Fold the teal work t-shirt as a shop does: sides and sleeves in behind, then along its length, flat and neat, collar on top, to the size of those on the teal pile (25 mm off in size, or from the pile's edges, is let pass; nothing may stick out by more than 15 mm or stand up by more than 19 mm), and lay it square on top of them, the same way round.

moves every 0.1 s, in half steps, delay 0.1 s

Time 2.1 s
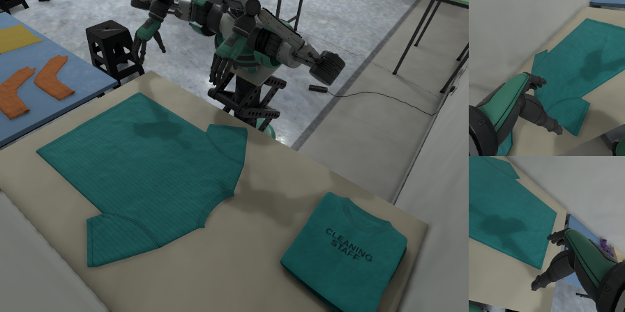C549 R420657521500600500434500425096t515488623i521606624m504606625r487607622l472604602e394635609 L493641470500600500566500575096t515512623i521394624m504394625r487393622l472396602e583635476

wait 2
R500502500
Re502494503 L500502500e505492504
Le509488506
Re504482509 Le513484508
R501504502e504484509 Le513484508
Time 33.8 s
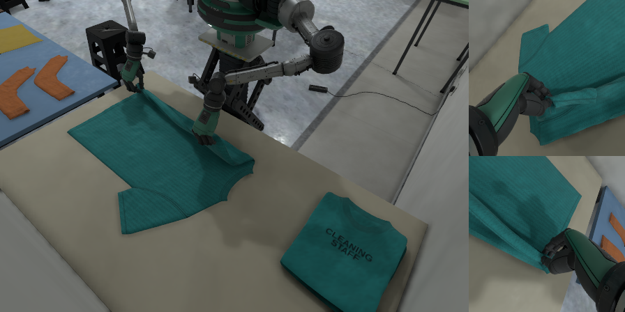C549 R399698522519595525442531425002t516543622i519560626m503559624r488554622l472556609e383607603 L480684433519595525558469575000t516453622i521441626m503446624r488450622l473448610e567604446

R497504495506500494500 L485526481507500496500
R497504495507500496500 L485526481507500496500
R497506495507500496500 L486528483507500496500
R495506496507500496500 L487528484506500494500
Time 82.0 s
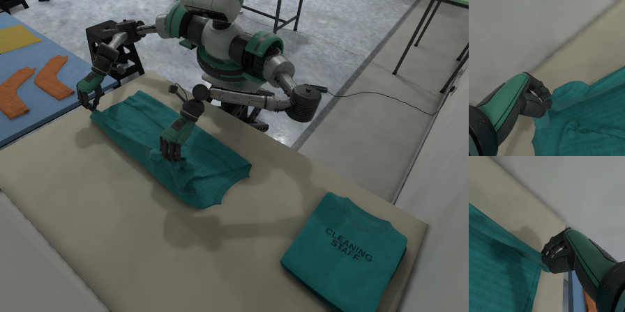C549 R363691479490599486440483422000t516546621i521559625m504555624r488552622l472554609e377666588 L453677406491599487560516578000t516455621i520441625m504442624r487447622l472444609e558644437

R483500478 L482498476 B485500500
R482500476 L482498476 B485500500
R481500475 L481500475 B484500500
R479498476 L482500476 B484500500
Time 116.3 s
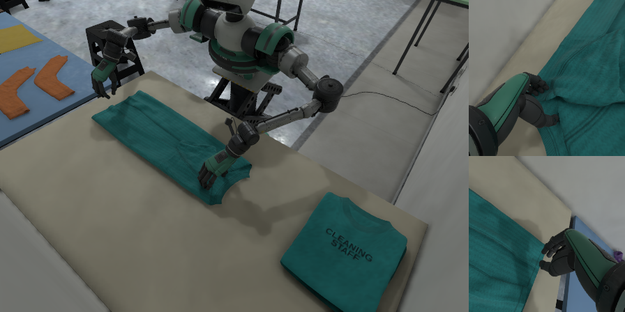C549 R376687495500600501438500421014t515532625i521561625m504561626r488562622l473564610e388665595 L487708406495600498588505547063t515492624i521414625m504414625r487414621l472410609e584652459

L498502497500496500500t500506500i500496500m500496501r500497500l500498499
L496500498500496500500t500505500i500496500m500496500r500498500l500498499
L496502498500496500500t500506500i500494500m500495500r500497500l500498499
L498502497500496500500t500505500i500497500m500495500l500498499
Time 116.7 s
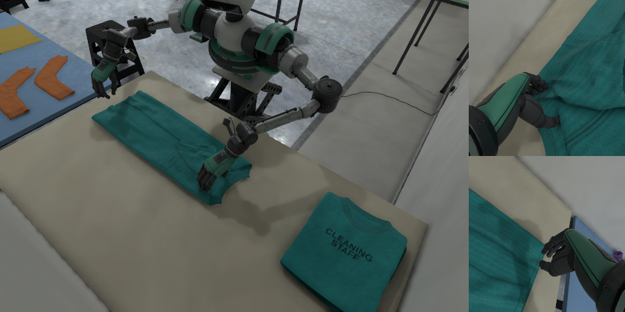C549 R376687495500600501438500421014t515532625i521561625m504561626r488562622l473564610e388665595 L487708406496600498586505550071t515497624i521410625m504410625r487410621l472408608e583652459

L498502497500496500500t501506500i500497500m500494500r500496500l500497499
L498502497500496500500
L498502497500496500500t501506499i500497500m500495500r500496500l500497499
L498502497500496500500m500496500
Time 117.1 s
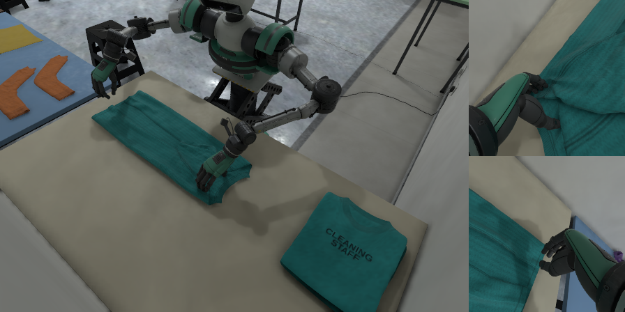C549 R376687495500600501438500421014t515532625i521561625m504561626r488562622l473564610e388665595 L486708405496600497585504553081t515502625i521407626m504405625r487406621l472405607e582652458

L498502497500496500500t501505499i500497500m500495500r501497500l500498499
L498500497500496500500l500498499
L498500497t500504500i500496500m499495500r500497500l500497499
L497502495500498500500l500499499
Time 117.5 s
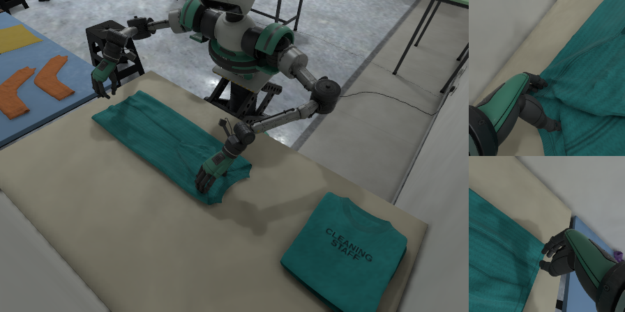C549 R376687495500600501438500421014t515532625i521561625m504561626r488562622l473564610e388665595 L486708404497600497583504555090t515507624i521403626m504400625r488403621l472403606e582652458

L497502495502496499500t500504500i500497500m499496500r500496500l500497499
hold
L498502497500496500500t500503499i500497500m500495500r500496500l500498499
L498502497i500497499r500498500l500499499
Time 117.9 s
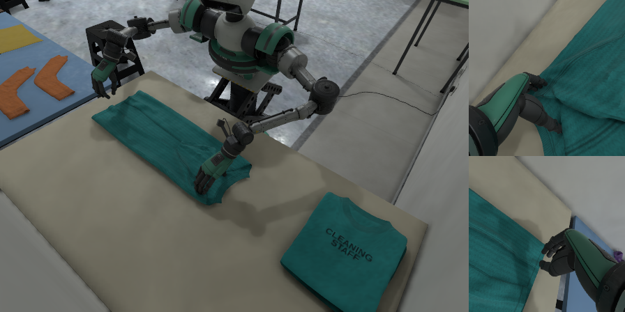C549 R376687495500600501438500421014t515532625i521561625m504561626r488562622l473564610e388665595 L485708403497600498582504557096t515511623i521400626m504397625r488399621l472399604e580653457

L498502497t500501499m500497499
Lt500499500
Lm500499499l500499500
Lt500498500m500501500
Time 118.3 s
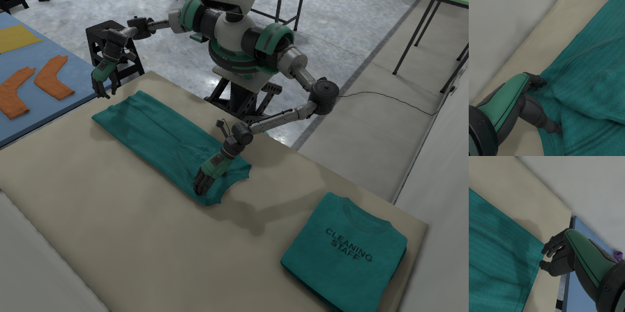C549 R376687495500600501438500421014t515532625i521561625m504561626r488562622l473564610e388665595 L484708403497600498582504558096t515512623i521397625m504394625r488397621l472399603e580653457

Li500501500
Lt500498500i499501501
Lt500497501m500502501
Lt500495501
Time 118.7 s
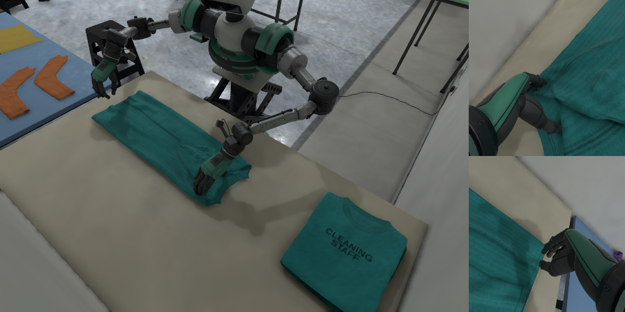C549 R376687495500600501438500421014t515532625i521561625m504561626r488562622l473564610e388665595 L484708403497600498582504558096t515510623i521397625m504395625r488397621l472398604e580653457

Lt500495501m500502501
Lm500502501
Lm500503501
hold
Li501500500m500503500
hold
L500496500i500499500
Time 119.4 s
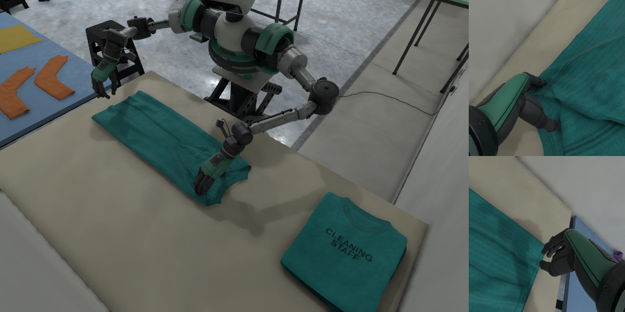C549 R376687495500600501438500421014t515532625i521561625m504561626r488562622l473564610e388665595 L484708403497600498582504558093t515506624i521399626m504397626r488397621l472398604e580653457

L500490500
L501480502500498500500t500501501
L501472502t500503501m500499500
L501466502499498498500t500491501i500505500m500505500r500506500l500504502
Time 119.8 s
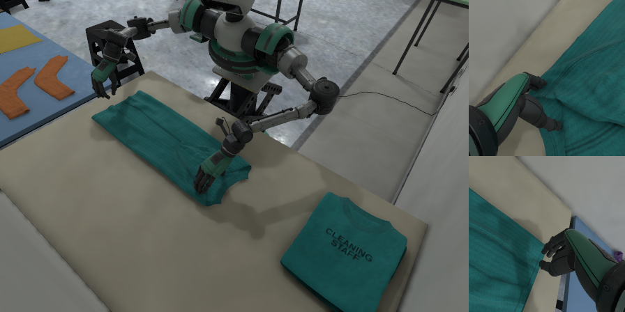C549 R376687494500600501438500421014t515532625i521561625m504561626r488562622l473564610e388665595 L485705403497600498581504559093t515506624i521398625m504399626r488397621l472398604e580652457

L499462503t500488500i500511500m500510500r500512500l500509504
L500460507502496499500t500490500i500511500m500511500r500512500
L501458512502494499500t500493499i500510500m500511500r500512500l501507503
L498454518500492500500t500499500i501500500m500502500r500505500l501505502
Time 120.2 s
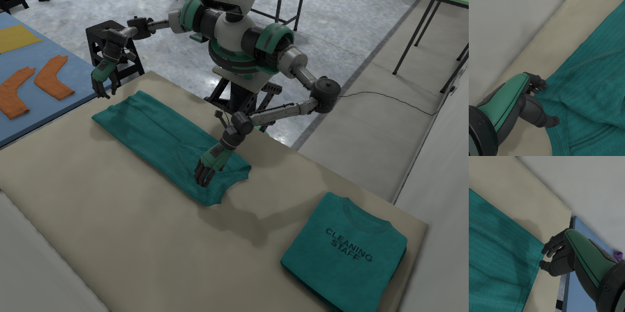C549 R376687494500600501438500421014t515532625i521561625m504561626r488562622l473564610e388665595 L484697404498600498580503560072t515496625i521409626m504409626r488409621l472406607e581651457

L493452529502490499500t500492500i500504500m500502500r500504500l500506502
L488452537502488499500t500499500i500501500m500502500r500502500l500504501
L487454545501488497500t500498500i500504500m500505500r500504500l500505500
L487456549501486497500t500498500i500504500m500505500
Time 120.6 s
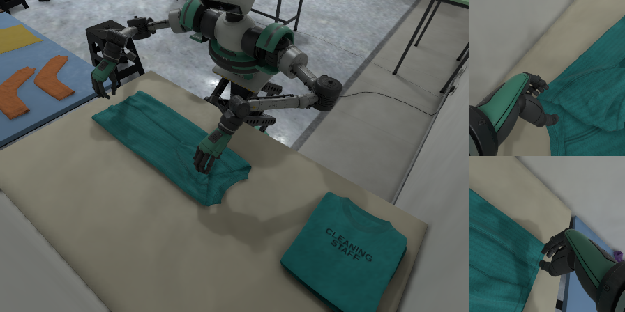C549 R376687494500600501438500421014t515532625i521561625m504561626r488562622l473564610e388665595 L483687410498600498575502567063t515491625i521413626m504413626r488414621l472413609e581649457

L487456552502484499500m500504500
L485460553502484499500t500501500i500499500m500501500
L486466551502486499500t500489499i500506500m500504499
L487470545502488499500t500500499i500502500m500501500e483484492
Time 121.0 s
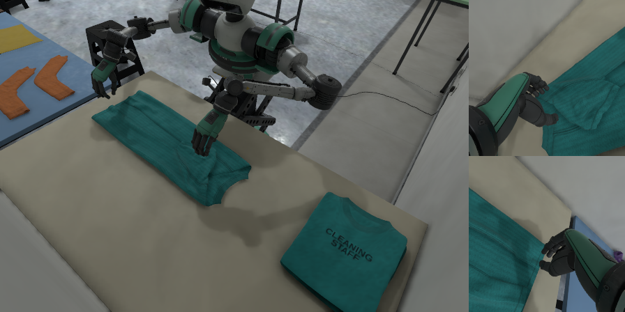C549 R376687495500600501438500421014t515532625i521561625m504561626r488562622l473564610e388665595 L480678422500600499566501575059t515490625i521415626m504417626r488417621l473415609e579647456

L488476539503488498500t500494499i500504499m500503499
L493484529502492499500t500505500i500499500m500499500
Li500499500
L499498503
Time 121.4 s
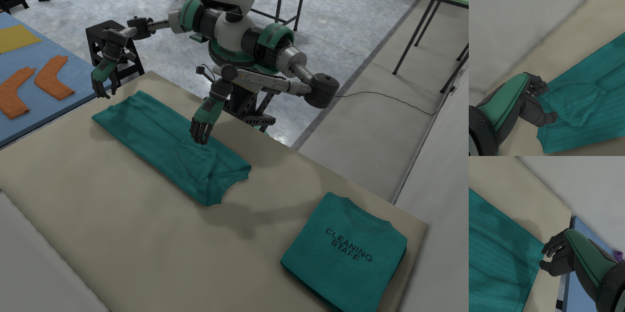C549 R376687495500600501438500421014t515532625i521561625m504561626r488562622l473564610e388665595 L478674429500600500561500580052t515486624i521418625m504419625r488417621l473415609e576644455

hold
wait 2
R503502498498500497500
R512504492497500492500
R520506487494498487500
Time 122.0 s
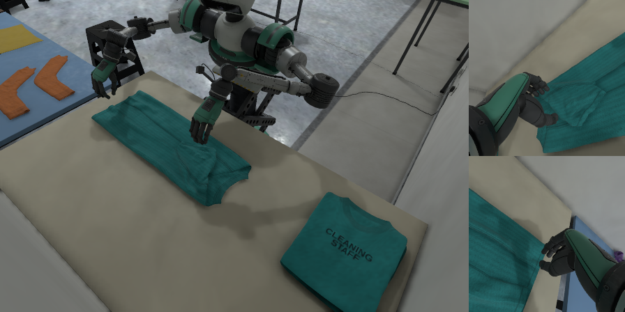C549 R377687494501600500439500421014t515532625i521561625m504561626r488562622l473564610e388665595 L477674429500600500561500579056t515489624i521418625m504418625r488417621l473415609e576644455

R527508482489498481500
R535510477488498475500e502504499
R542508472486498468500e501504497
R549504469483500461500e502508496
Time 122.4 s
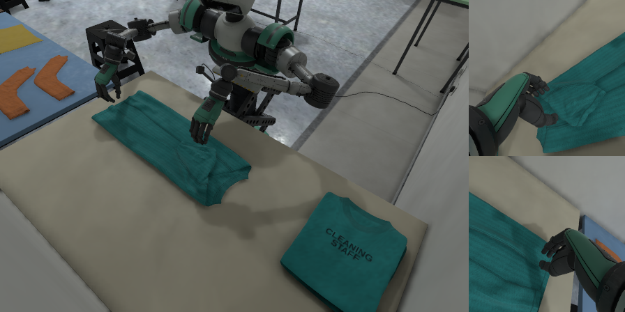C549 R383689490515599494440504420014t515532625i521561625m504561626r488562622l473564610e388666594 L477674429500600500561500579056t515489624i521418625m504418625r488417621l473415609e576644455

R556504465482502455500e503512498
R559494463478502450500e505512497
R561488462478504442500e505516497
R558476461477508433500e505516497
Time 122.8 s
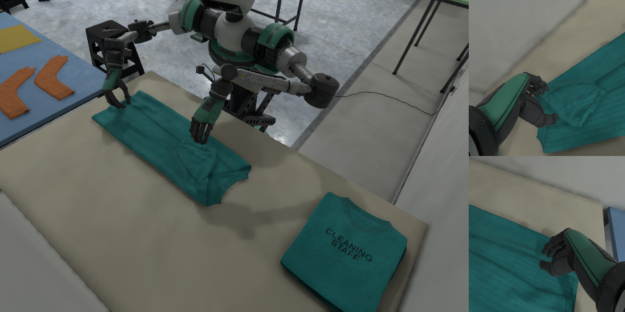C549 R394689483541590483442512420014t515532625i521561625m504561626r487562622l473564610e389668593 L477674429500600500561500579056t515489624i521418625m504418625r488417621l473415609e576644455

R554466459477512429500e505518497
R543454457477518422500e507520496
R530446458478520416500e507522496
R511440459479524411500e509522496
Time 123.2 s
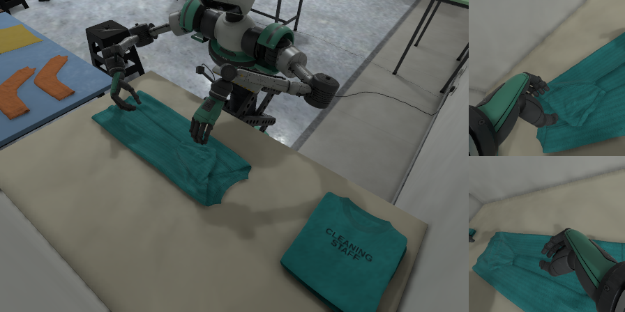C549 R409680473580548464447530421014t515532625i521561625m504561626r487562622l473564610e390672592 L477674429500600500561500579056t515489624i521418625m504418625r488417621l473415609e576644455

R489438462481528404500e509524496
R464438464483530399500e512524497
R440446468485534395500e514526496
R416450472485538395500e513526494
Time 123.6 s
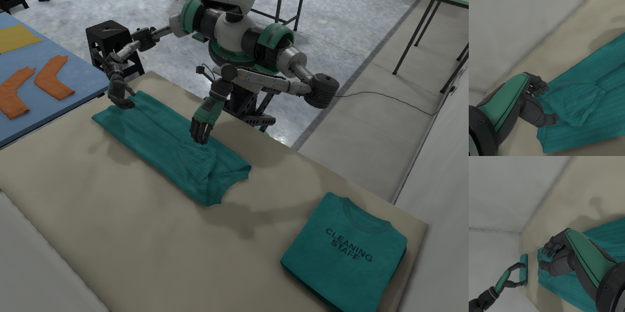C549 R407664463581481445462554425014t515532625i521561625m504561626r487562622l473564610e392677591 L478674429500600500561500579056t515489624i521418625m504418625r488417621l473415609e576644455

R398464477484540393500e515530490
R384474481482542394500e516532484
R383480487481544400500e519532478
R391488491482546409500
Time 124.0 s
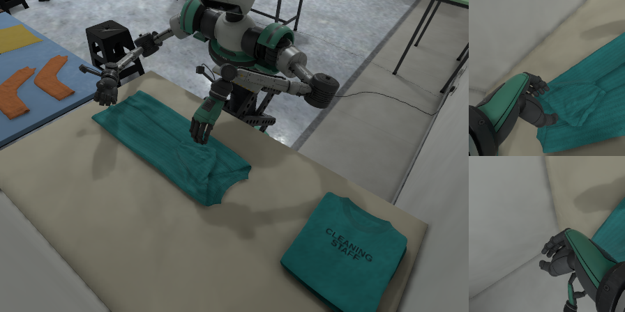C549 R383653457524429434489565425014t515532625i521561625m504561626r487562622l473564610e395683589 L477674429500600500561500579056t515489624i521418625m504418625r488417621l473415609e576644455

R407490495488546417500e527536458
R432494495496542423500e530532451
R463504488509530431500e530526444
R493516478518516437500e528518438
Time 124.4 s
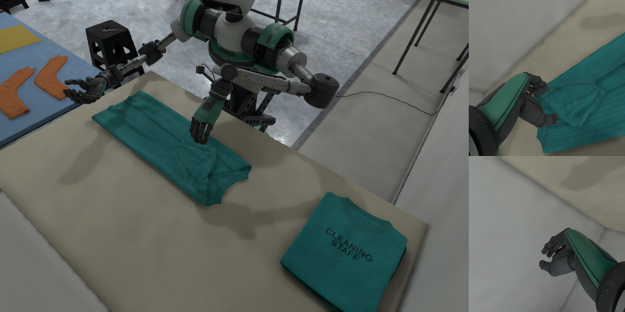C549 R360652456456430443505561421014t515532625i521561625m504561626r487562622l473564610e400690581 L477674429500600500561500579056t515489624i521418625m504418625r488417621l473415609e576644455

R523532466527500436500e521506438
R549548455534486436500e512490442
R565562454538476434500
R570574460541476432500e485460460
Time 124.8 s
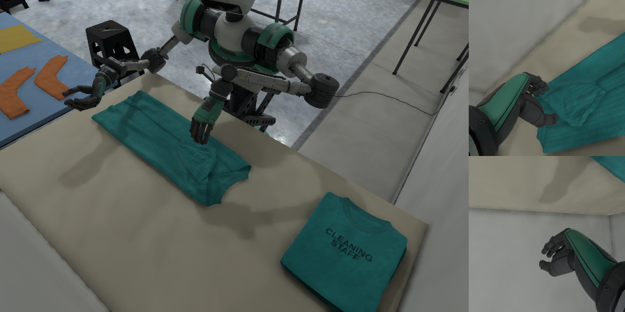C549 R362660449431471434534567434014t515532625i521561625m504561626r487562622l473564610e405692568 L477674429500600500561500579056t515489624i521418625m504418625r488417621l473415609e576644455

R562580478544482432500e476450468
R547582498546490433500e471442478
R525578519548502434500e468436488
R505568540548512439500e468436495
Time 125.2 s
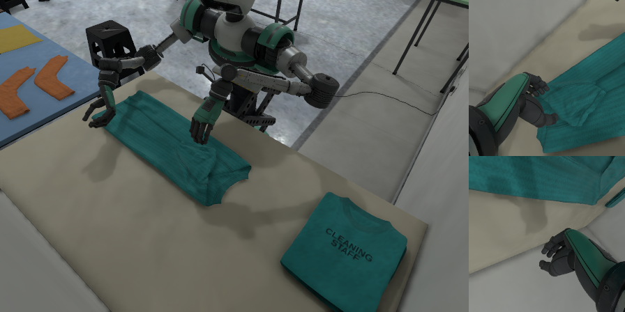C549 R377680443440527425573557462013t515533625i521561625m504561626r487562622l473564610e401682561 L477674429500600500561500579056t515489624i521418625m504418625r488417621l473415609e576644455

R492554556548520442500e470438498
R483536564545524446500e475438502
R478520568540528449500e477442506
R475506567538530453500e482446505
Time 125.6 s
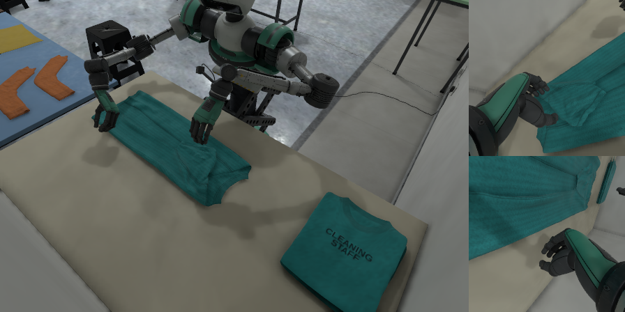C549 R377694454455573449589533469013t515533625i521561625m504561626r487562622l473564610e395669561 L477674429500600500561500579056t515489624i521418625m504418625r488417621l473415609e576644455

R476496564534530458500e484452506
R475484560528530462500e487456509
R477478556525528466500e491462508
R480476552520526469500e489464509
